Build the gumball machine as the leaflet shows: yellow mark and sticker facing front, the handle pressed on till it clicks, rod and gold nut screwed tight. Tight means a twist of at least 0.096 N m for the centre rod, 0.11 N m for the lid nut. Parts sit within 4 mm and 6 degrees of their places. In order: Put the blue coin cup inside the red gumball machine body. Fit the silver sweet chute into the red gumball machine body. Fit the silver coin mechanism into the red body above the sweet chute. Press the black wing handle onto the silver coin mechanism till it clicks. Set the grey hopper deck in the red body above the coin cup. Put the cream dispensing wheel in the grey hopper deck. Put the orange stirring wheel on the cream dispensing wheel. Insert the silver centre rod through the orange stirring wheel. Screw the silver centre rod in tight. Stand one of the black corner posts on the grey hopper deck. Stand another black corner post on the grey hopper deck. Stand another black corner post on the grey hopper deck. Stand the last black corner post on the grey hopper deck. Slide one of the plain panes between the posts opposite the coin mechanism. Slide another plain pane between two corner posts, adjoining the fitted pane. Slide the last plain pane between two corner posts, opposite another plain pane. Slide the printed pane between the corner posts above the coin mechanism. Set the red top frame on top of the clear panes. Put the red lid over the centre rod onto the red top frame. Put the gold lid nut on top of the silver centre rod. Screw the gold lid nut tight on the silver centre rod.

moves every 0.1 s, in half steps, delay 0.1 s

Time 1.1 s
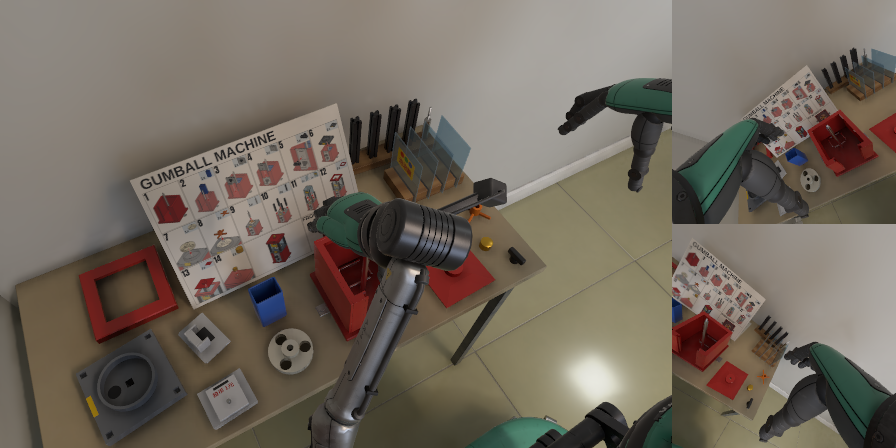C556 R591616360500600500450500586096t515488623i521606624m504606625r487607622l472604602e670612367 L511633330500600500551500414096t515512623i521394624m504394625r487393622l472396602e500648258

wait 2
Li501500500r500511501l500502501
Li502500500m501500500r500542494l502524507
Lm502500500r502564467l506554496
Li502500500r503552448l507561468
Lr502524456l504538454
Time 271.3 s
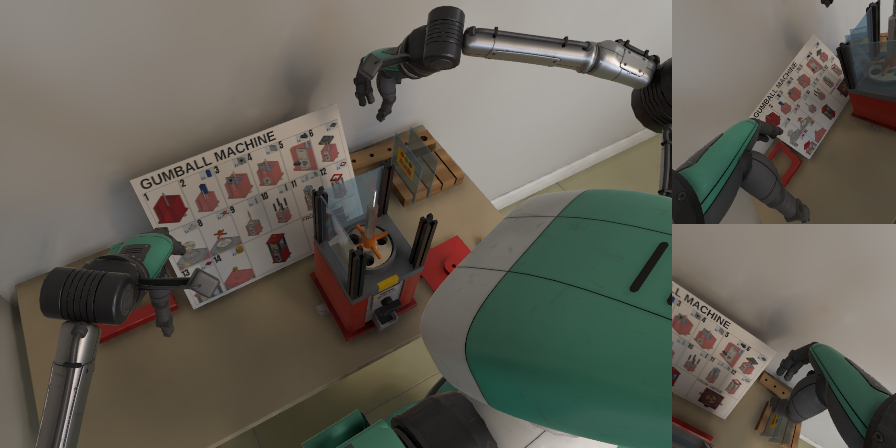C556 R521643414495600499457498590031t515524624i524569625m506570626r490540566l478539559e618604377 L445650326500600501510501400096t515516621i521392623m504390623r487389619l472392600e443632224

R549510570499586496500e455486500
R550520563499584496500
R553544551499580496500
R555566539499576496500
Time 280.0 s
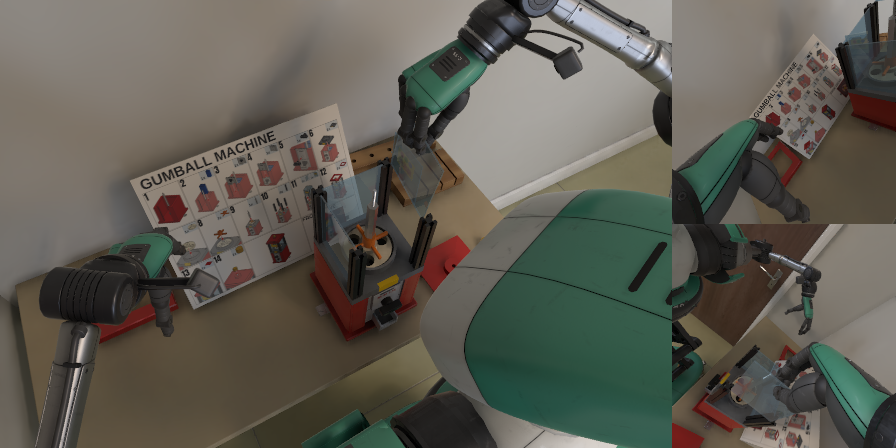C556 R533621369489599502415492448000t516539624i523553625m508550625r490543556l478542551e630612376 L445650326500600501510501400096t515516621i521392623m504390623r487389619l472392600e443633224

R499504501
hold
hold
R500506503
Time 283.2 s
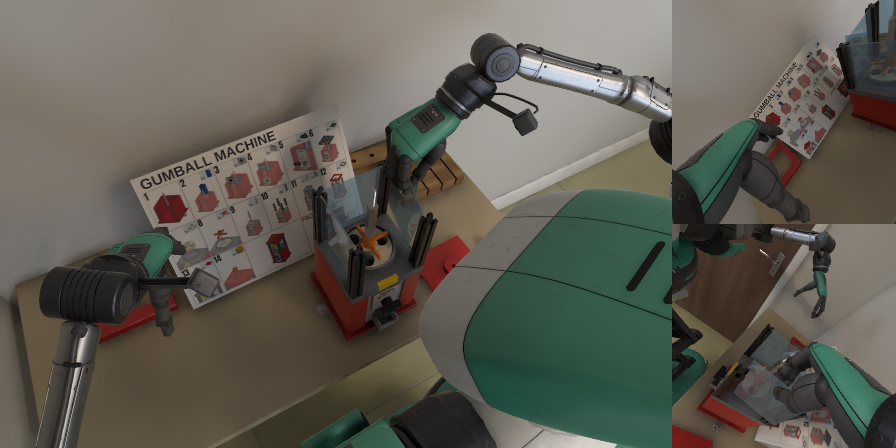C556 R531645371491600497412491453000t516539624i524553625m508550625r490543556l478542551e635622377 L445650326500600501510501400096t515516621i521392623m504390623r487389619l472392600e443633224

R500430500e484468498
R500430500
R501430499
R503432500
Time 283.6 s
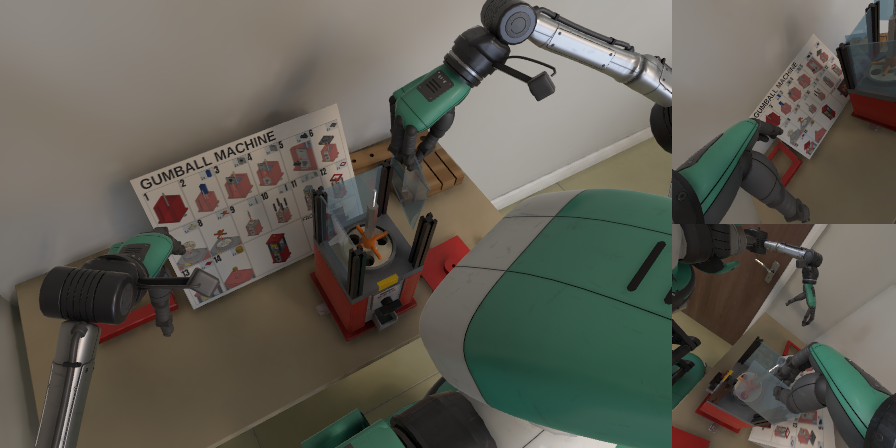C556 R531630372491600497412491453000t516539624i524553625m508550625r490543556l478542551e632616377 L445650326500600501510501400096t515516621i521392623m504390623r487389619l472392600e443633224

R503436500
R500448500
R500464500
R500482500
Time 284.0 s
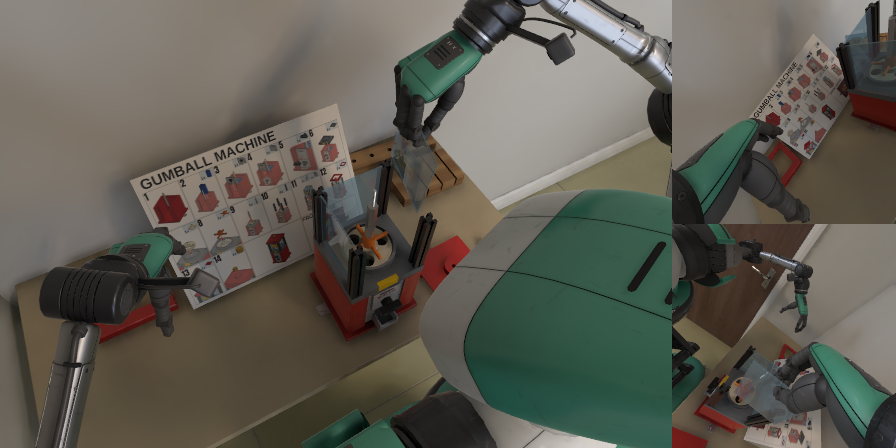C556 R532618371491600497412491453000t516539624i524553625m508550625r490543556l478542551e628612377 L445650326500600501510501400096t515516621i521392623m504390623r487389619l472392600e443633224

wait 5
R500500500
hold
hold
R501498499496490499500e493496501
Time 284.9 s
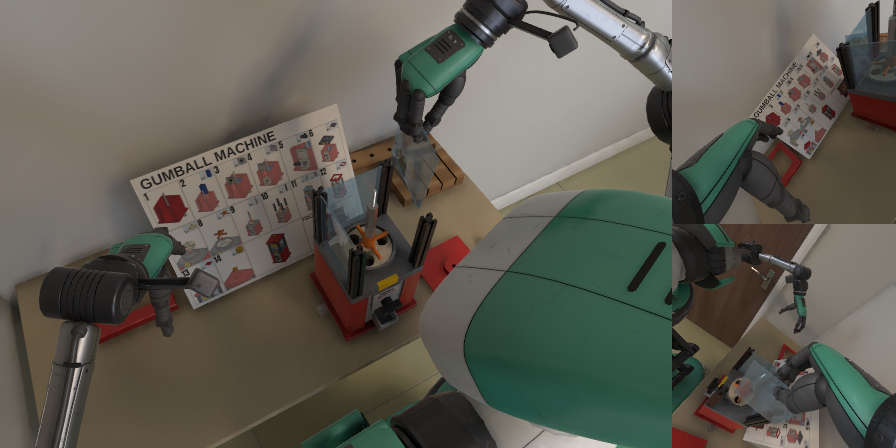C556 R532617372492600497412491453000t516539624i524553625m508550625r490543556l478542551e628611377 L445650326500600501510501400096t515516621i521392623m504390623r487389619l472392600e443633224

R501498499493480499500t497516494i499494498m498491495
R501500499490474499500
R501502499490476499500
R500502500493484499500
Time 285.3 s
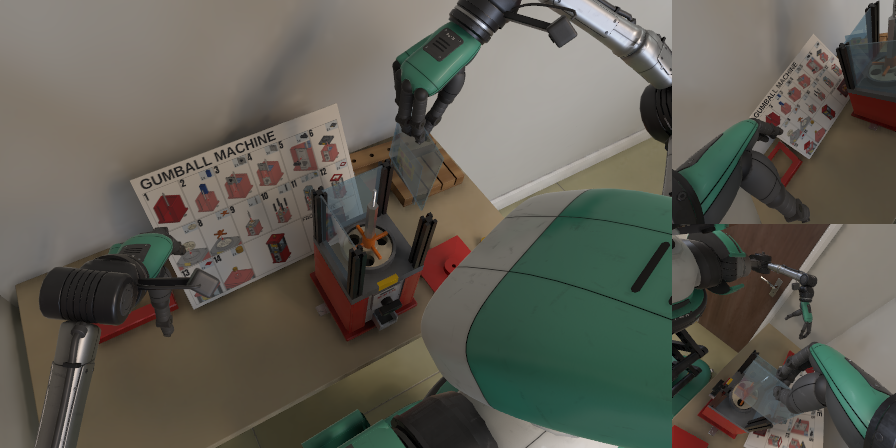C556 R532617371493599492418490443000t516539624i524553625m508550625r490543556l478542551e625611378 L445650326500600501510501400096t515516621i521392623m504390623r487389619l472392600e443632224

R500500500
hold
hold
hold
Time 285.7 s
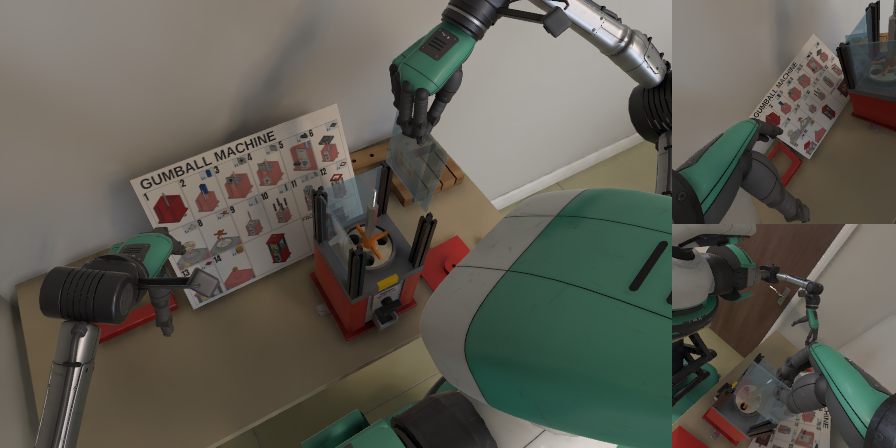C556 R532617371494599488422488438000t516538624i524553625m508550625r490543556l478542551e623612379 L445650326500600501510501400096t515516621i521392623m504390623r487389619l472392600e443632224

hold
R501500499500502500500
R501502496500504497500
R501504496500504497500
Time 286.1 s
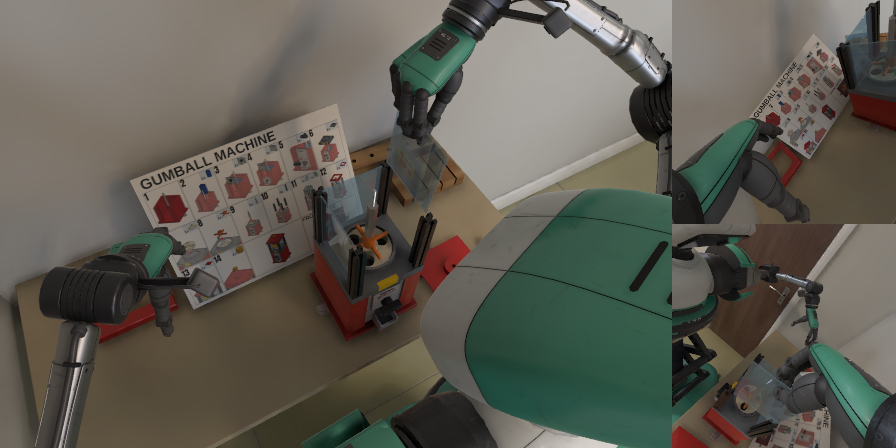C556 R532617371494599488422488439000t516538624i524553625m508550625r490543556l478542551e623612379 L445650326500600501510501400096t515516621i521392623m504390623r487389619l472392600e443632224

R500506497
R501508499
R503508497
R503508497
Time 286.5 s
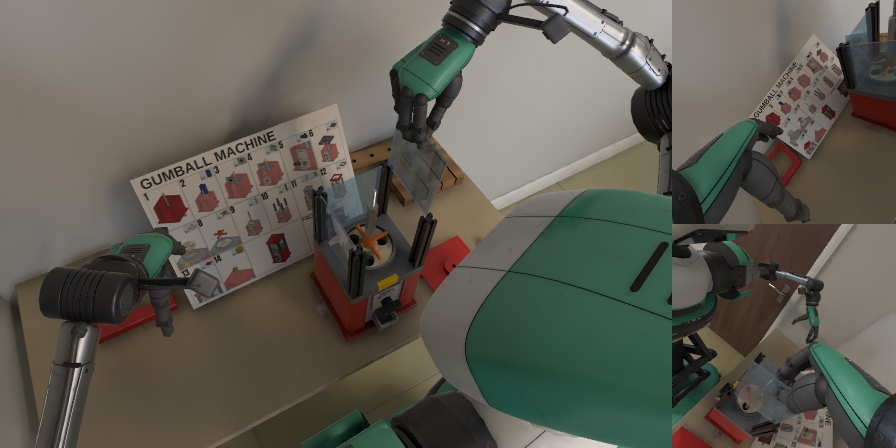C556 R532619370495599488421489440000t516538624i524553625m508550625r490543556l478542551e623612379 L445650326500600501510501400096t515516621i521392623m504390623r487389619l472392600e443632224

R500508497
R500508500
R497508503497500500500
R499508504
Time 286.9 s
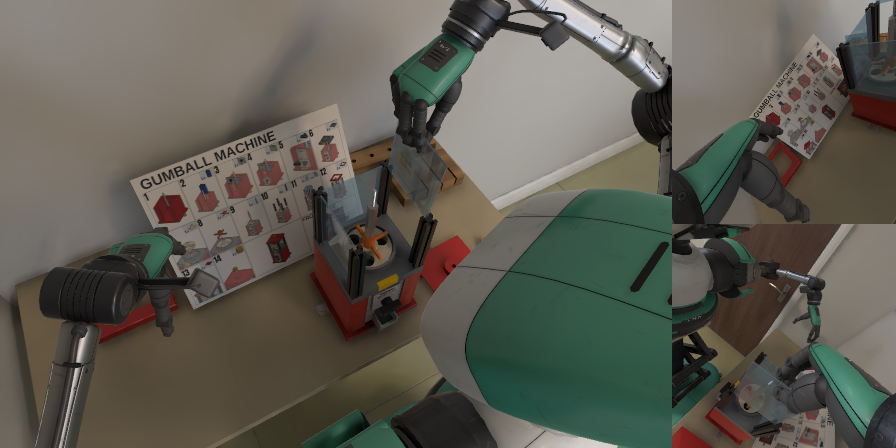C556 R532621370495599488421489440000t516538624i524553625m508550625r490543556l478542551e624613379 L445650326500600501510501400096t515516621i521392623m504390623r487389619l472392600e443632224

hold
hold
hold
hold
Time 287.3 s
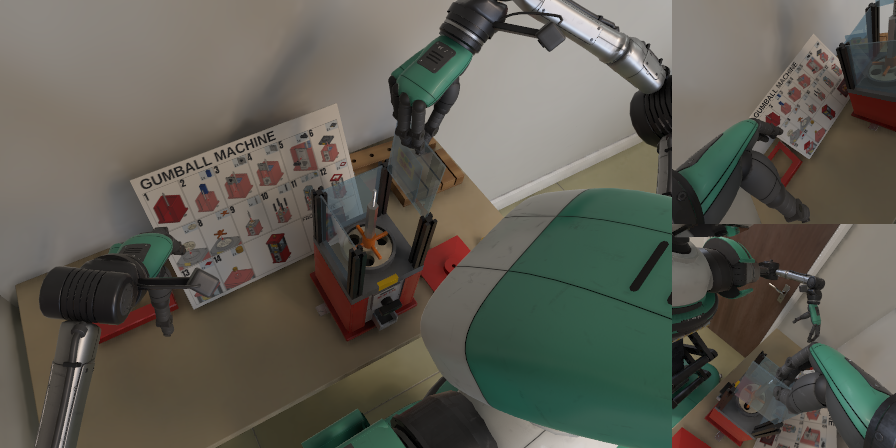C556 R532622370495599487421489440000t516538624i524553625m508550625r490543556l478542551e624614379 L445650326500600501510501400096t515516621i521392623m504390623r487389619l472392600e443632224

R499504501499500499500
R497512506496500499500
R496522507494500497500e499504501
R496532507494500497500
R497540506494500497500
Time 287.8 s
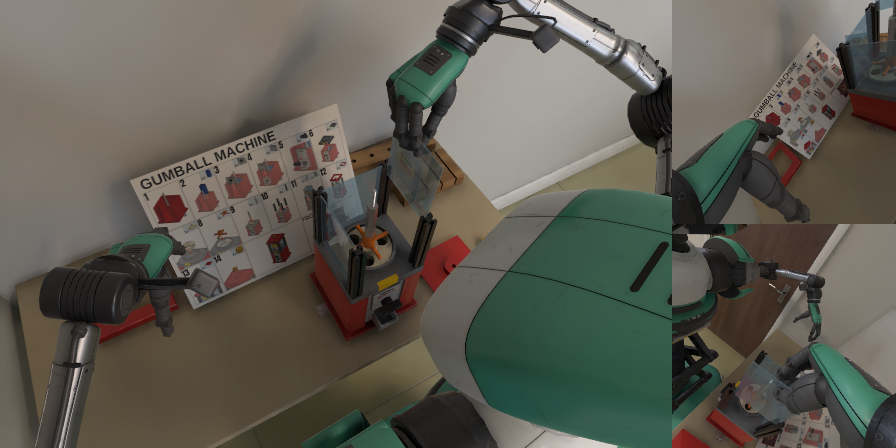C556 R532624371497599485421488440000t516538624i524553625m508550625r490543556l478542551e624615379 L445650326500600501510501400096t515516621i521392623m504390623r487389619l472392600e443632224

R499548504
R497550503
R497550500
R499550499e511514500
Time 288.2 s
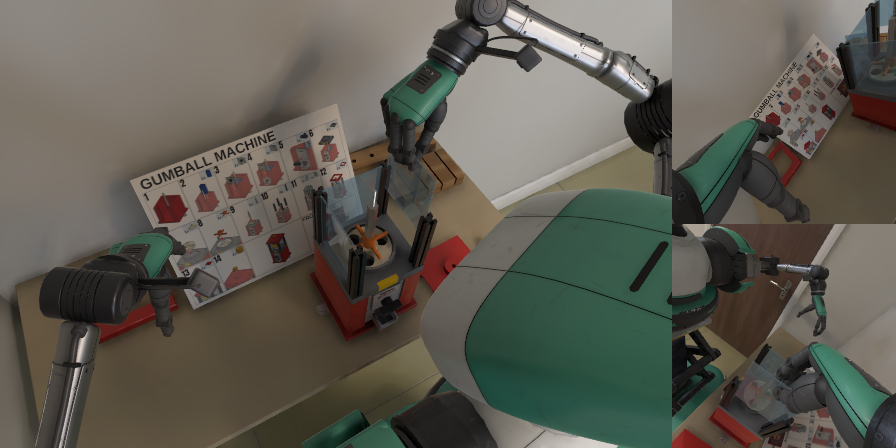C556 R531634372498598482421488440000t516538624i524553625m508550625r490543556l478542551e625619380 L445650326500600501510501400096t515516621i521392623m504390623r487389619l472392600e443632224

R501550499
R501548499
R500546500
R499544499
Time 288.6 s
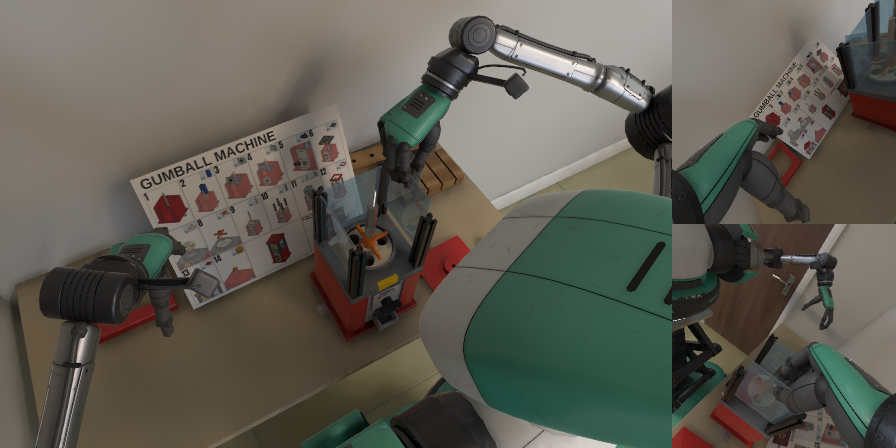C556 R531644372498598482421488440000t516538624i524553625m508550625r490543556l478542551e627622380 L445650326500600501510501400096t515516621i521392623m504390623r487389619l472392600e443633224

R499538499
R500528500
R500520500
R500510500
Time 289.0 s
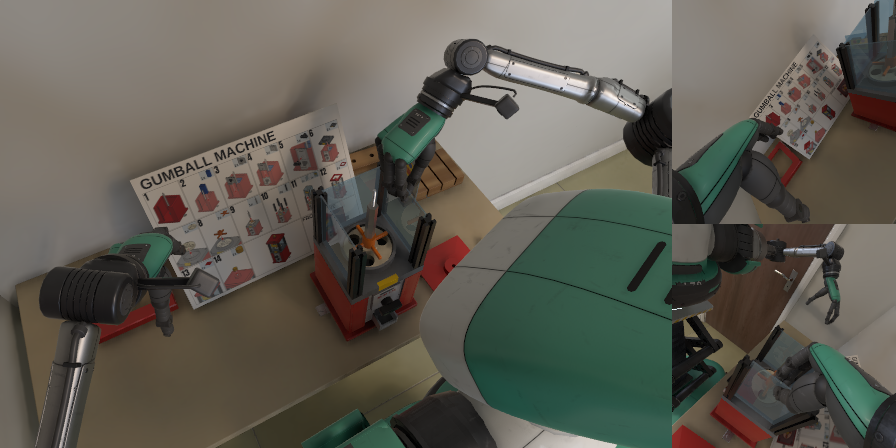C556 R531653372498598482421488440000t516538624i524553625m508550625r490543556l478542551e628626380 L445650326500600501510501400096t515516621i521392623m504390623r487389619l472392600e443633224

R500506500
hold
hold
R500502500t498512496i499496499m498493496
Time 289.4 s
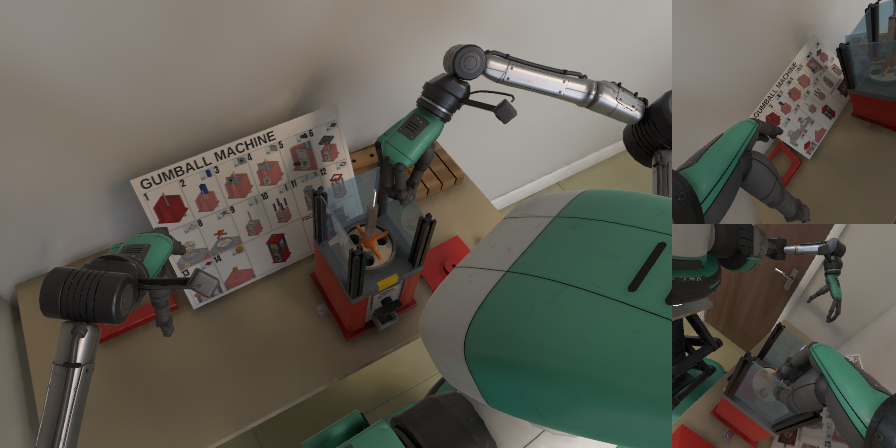C556 R530654372498598482421488440000t516538624i525553626m508550625r490543556l478542551e628626380 L445650326500600501510501400096t515516621i521392623m504390623r487389619l472392600e443633224

R500504500t499504499i500499500m499498499
Rt500499500i500501500m500501500
R500502500t500499500i500501500
R500494500t500498500i500502500m501502500
R501482501t500498500i500503500m500502500e503486497
R504468507503502500500t499495500i500506500m500507500r500499501l500499501
R508458520507504501500t499489500i500511500m500515500r500497503l500500503
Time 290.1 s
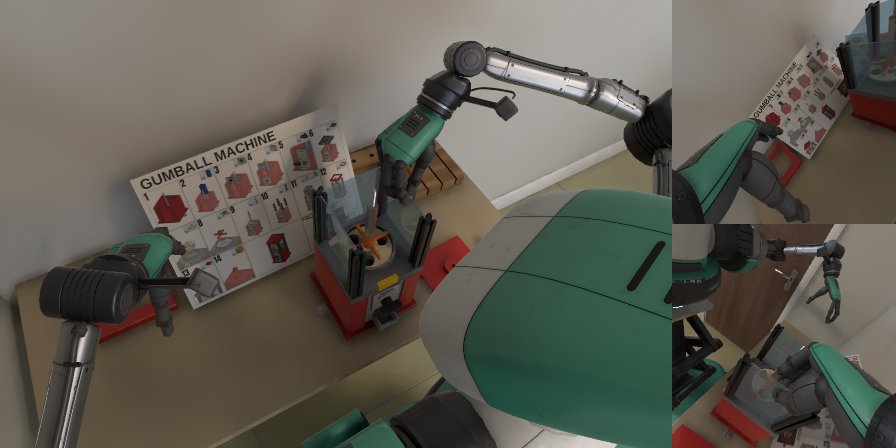C556 R531652372498598483421488441004t517535624i525556626m508553625r490543556l478542551e628625380 L445650326500600501510501400096t515516621i521392623m504390623r487389619l472392600e443633224

R515460544514506506500t499488500i499512500m499515500r500498506l501498505
R522466568523508509500t499492500m499511500r500499504l500499503
R530478591531510512500t499498500r500500503l501498504
R535492606538514513500r500500502
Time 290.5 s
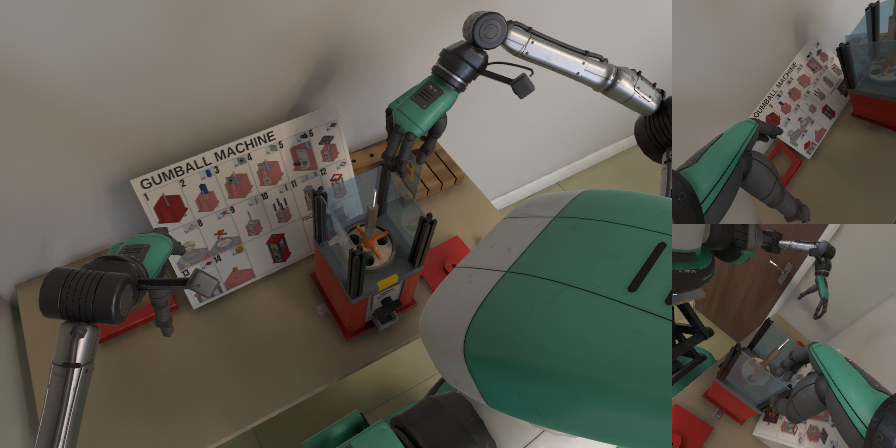C556 R534645383493600495418491443030t515524624i524568626m507569625r490540561l478540556e631623379 L445650326500600501510501400096t515516621i521392623m504390623r487389619l472392600e443633224

R537504612539514514500m499500500r500500502l501499503e541504482
R536516608539514514500r500500502
R532538595534512514500r500500502l500500502
R526564578528510512500r500500502l500500501
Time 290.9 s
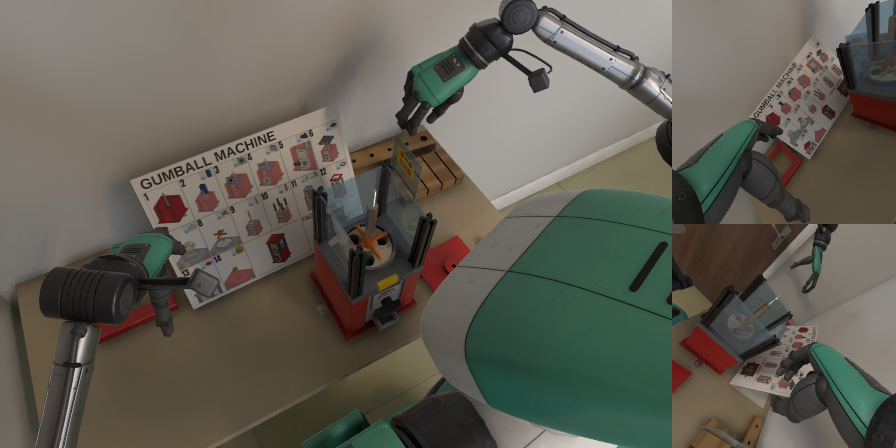C556 R541646407484596523413497450030t515525624i524569626m506569625r490540564l479539559e638624376 L445650326500600501510501400096t515516621i521392623m504390623r487389619l472392600e443632224

R521592561523506509500r500500502
R517610548518506507500
R514618540513506507500e521530487
R512616535513504507500e516526490
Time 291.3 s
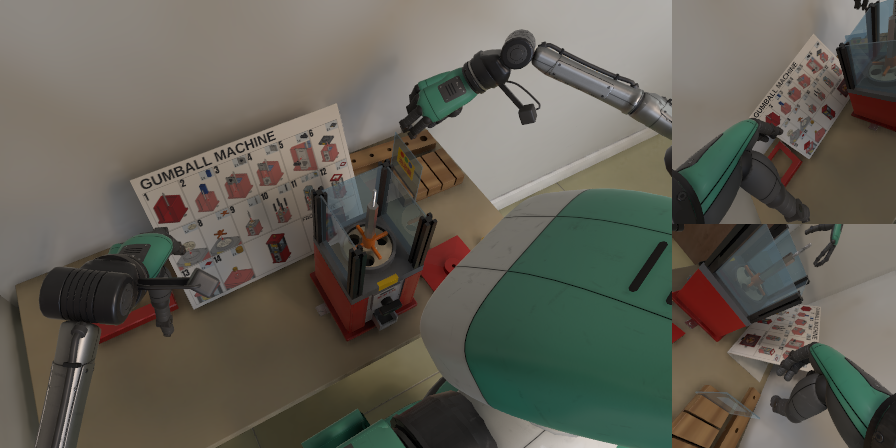C556 R545666421479590538411499455029t515525624i524569626m506569625r490540566l479539560e645631373 L445650326500600501510501400096t515516621i521392623m504390623r487389619l472392600e443632224

R510600533511502506500e507522496
R505582525508502503500
R501552518506502503500
R499532510
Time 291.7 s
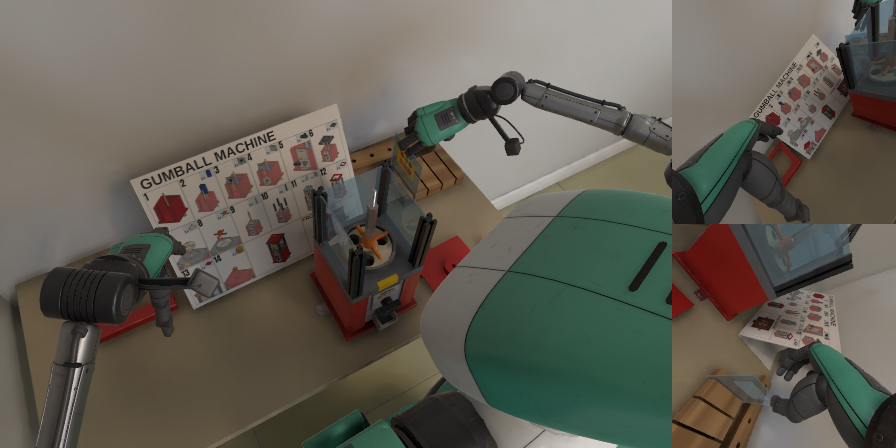C556 R547685427478587544410499456029t515525624i524569626m506569625r490540566l479539560e646636372 L445650326500600501510501400096t515516621i521392623m504390623r487389619l472392600e443633224

R499512504
hold
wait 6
R499504501t500505500i500494500m500495500
R496510504501500499500
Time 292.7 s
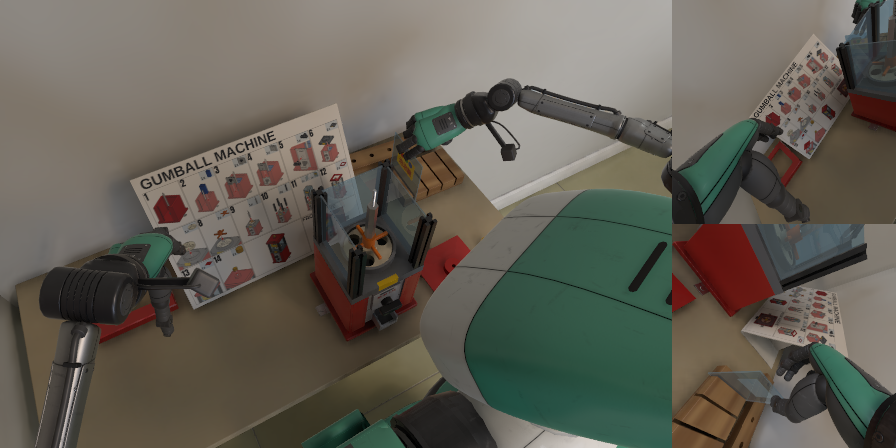C556 R547688428477586545410499456029t515525624i524569626m506569625r490540566l479539560e646637372 L445650326500600501510501400096t515516621i521392623m504390623r487389619l472392600e443632224

R493518507t500505500i500494500m500495500
R491524511503498497500t500505500i500494500m500495500
R493526513t500504500i500494500m500495500
R493526513500500497500t500504500i500494500m500495500
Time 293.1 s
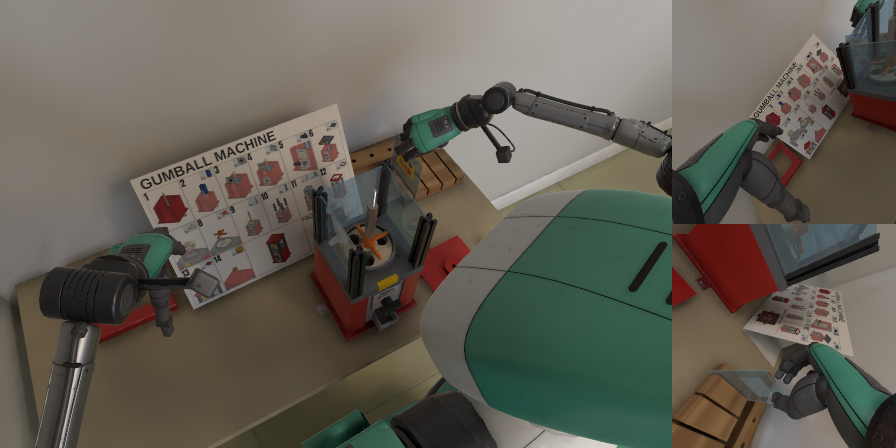C556 R545691430478586546410500456017t515530624i524562626m506563626r490540566l479539560e644638373 L445650326500600501510501400096t515516621i521392623m504390623r487389619l472392600e443632224

R496520510t500505500i500493500m500494500
R497512506t500505500i500494500m500494500
Rt500505500i500494500m500494500
Rt500505500m500494500
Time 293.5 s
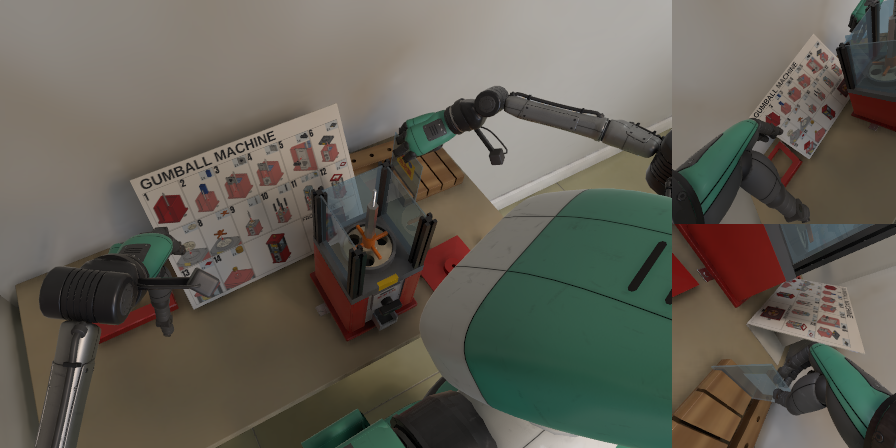C556 R544696432479586546410502456004t515536625i524554626m506556626r490540566l479539560e641639375 L445650326500600501510501400096t515516621i521392623m504390623r487389619l472392600e443632224

R500500500t500503499i499496499m500499499
Rt501510496i498494497m500497497r500501498l500500498
Rt502516493i497491496m500495495r500500497l501500497
Rt502517493m499493496
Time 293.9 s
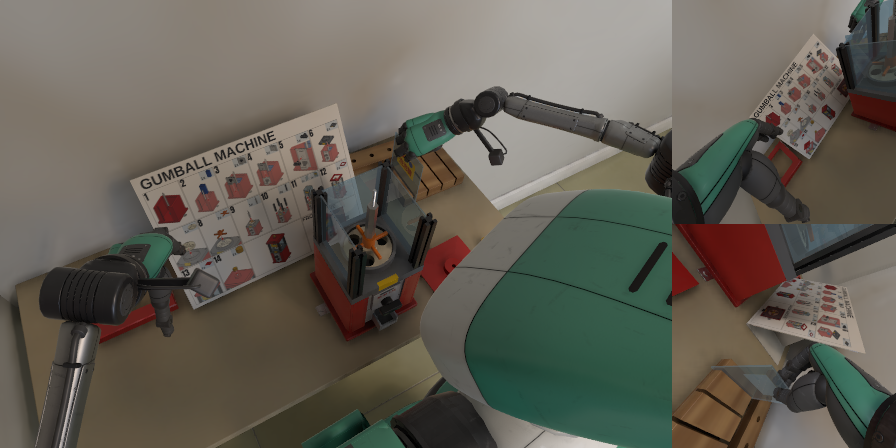C556 R544696432479586546410502456000t515538625i524552626m506553625r490540566l479539559e641639375 L445650326500600501510501400096t515516621i521392623m504390623r487389619l472392600e443632224

R500494500i498490496r500500497l501501497
R500488500r500500497
R500478500l500500498
R501468499r500500497l500500498
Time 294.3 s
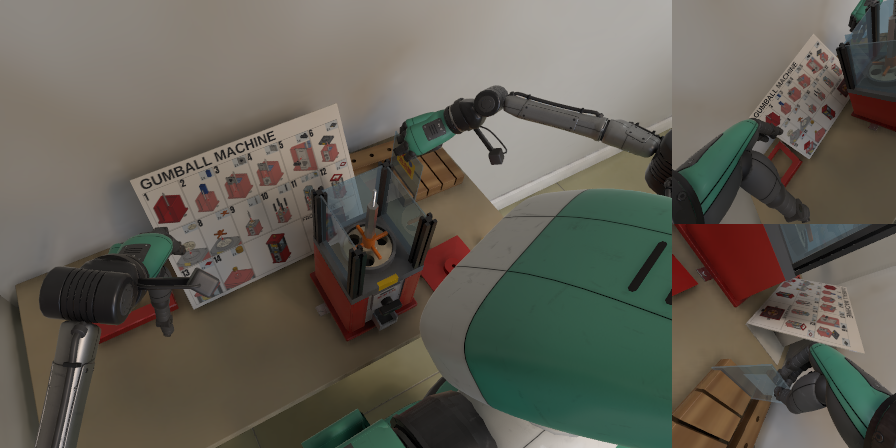C556 R544695432479586546410501456000t515539624i524552626m505552624r490540562l479540555e641639375 L445650326500600501510501400096t515516621i521392623m504390623r487389619l472392600e443632224

R501452496500498500500
R501438493500496500500m500494498r500501497l500501498
R503424483499494499500e506474497
R503412472497490497500
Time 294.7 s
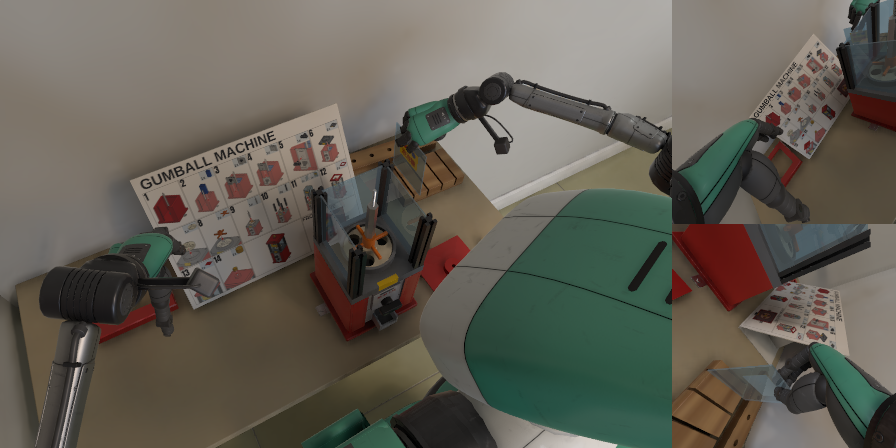C556 R544686431478586545411501455000t515539624i525551625m505553625r491540559l479540553e642637374 L445650326500600501510501400096t515516621i521392623m504390623r487389619l472392600e443632224

R503400460497486497500r499501498l500501499
R503390452497484497500
R503384446496482496500
R505382445494482494500e493464501
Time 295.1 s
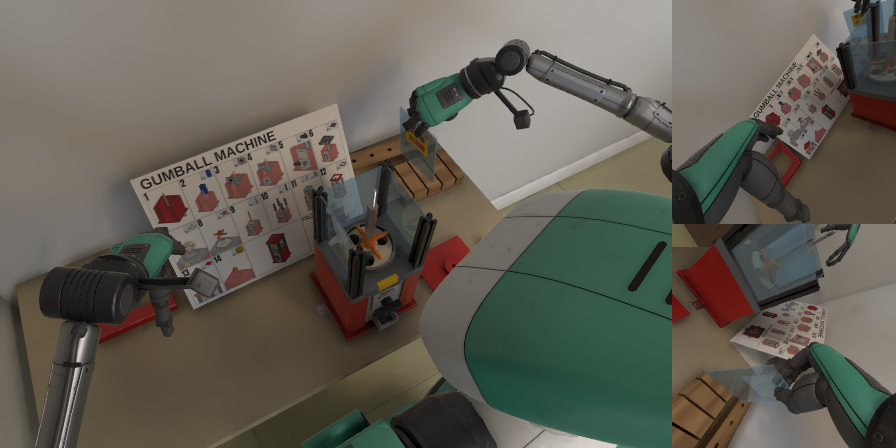C556 R545666424476587542415502447000t515539624i525551625m506553625r490542557l478541552e644632373 L445650326500600501510501400096t515516621i521392623m504390623r487389619l472392600e443632224

R503382443493480496500m500493496r500502499l500501499
R503382443494480497500
R505384445494480497500
R505384445494480497500e473460507
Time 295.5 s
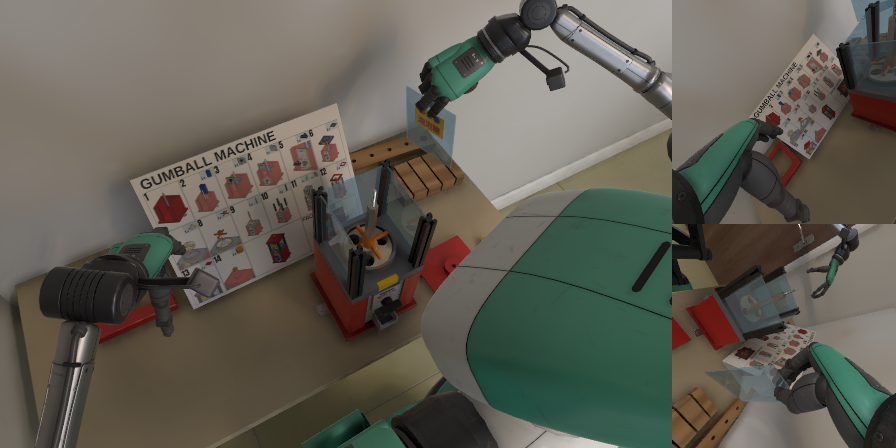C556 R546641412473589536423502436000t515539624i525551625m506553625r490543556l478542551e642625373 L445650326500600501510501400096t515516621i521392623m504390623r487389619l472392600e443632224

R503392438493476496500e470458507
R499408428493468496500e467460507
R494432417493456499500
R487454404492446500500
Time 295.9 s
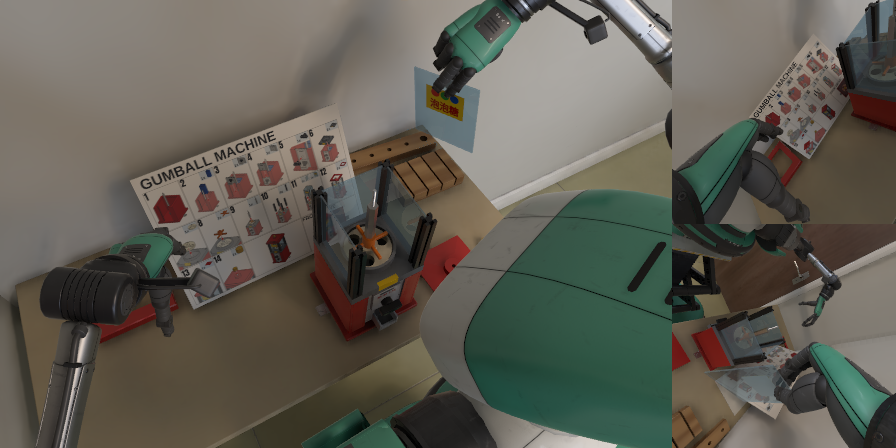C556 R546620398469591527436501423000t515539624i525551625m507553625r490543556l478542551e637617375 L445650326500600501510501400096t515516621i521392623m504390623r487389619l472392600e443633224

R482476391490436501500
R478490384490428504500
R471498385491424508500e449502519
R463502394493422513500e436502521
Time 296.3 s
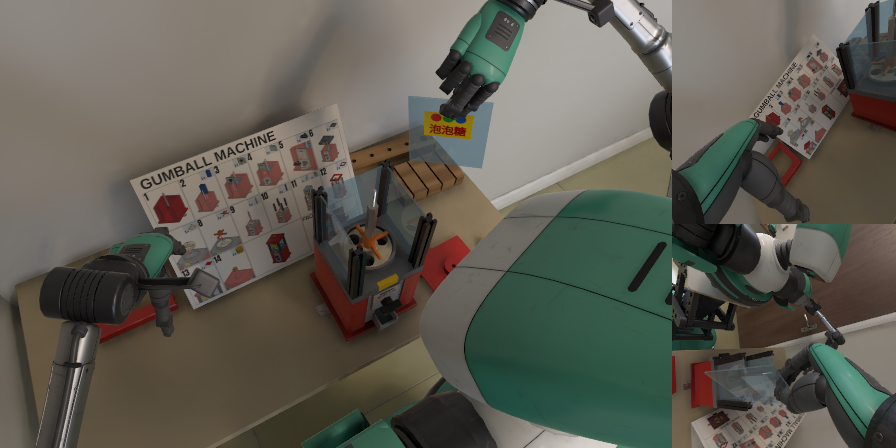C556 R543613376460592507475496403000t515539624i525551625m507553625r490543556l478542551e629615377 L445650326500600501510501400096t515516621i521392623m504390623r487389619l472392600e443633224

R455504409494424517500e426500519
R450508429493430518500e418508519
R451510450494440517500e421508514
R459514470496456516500t503516494m499494497
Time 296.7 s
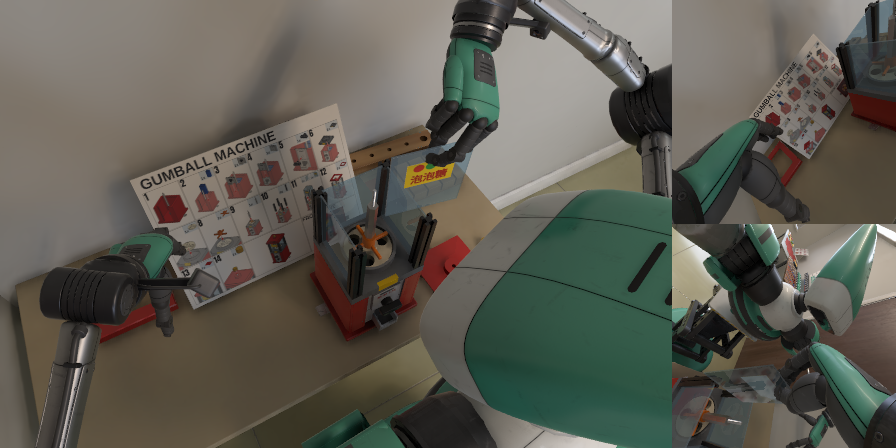C556 R534614356454587480528493404000t515539624i525551625m507553625r490543556l478542551e615615381 L445650326500600501510501400096t515516621i521392623m504390623r487389619l472392600e443633224

R475516483497472511500
R490514493
R497508497
R500504500500500500500
